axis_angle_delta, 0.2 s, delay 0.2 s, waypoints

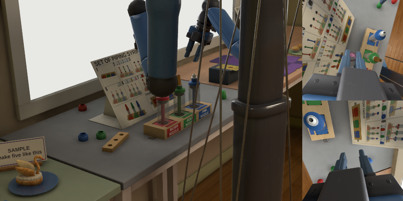R 468 -156 1078, 25 26 -93, 84 42 34, 34. L 414 55 1121, 26 -42 -87, -88 -48 -3, 16. Base. Camera -1122 954 1554, 82 -47 -33, -50 -86 -3

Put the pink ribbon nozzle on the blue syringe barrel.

right position: 0.0 0.0 0.0; rotation: 0.71 0.07 -0.70 0.6
left position: -3.3 -10.6 -3.2; rotation: -0.04 0.14 -0.99 14.7; gripper: 0.0
base: 0.0 0.0 0.0
